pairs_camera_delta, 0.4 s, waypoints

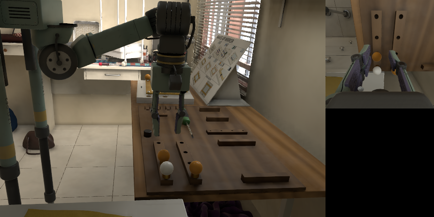R 10 41 667, -5 94 34, 99 1 12, 40. Base. Camera 366, 5 -94 -33

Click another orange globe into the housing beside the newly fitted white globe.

position x=-7 y=+27 z=-27 rotation rx=-0.4 ry=-0.4 rz=-0.2
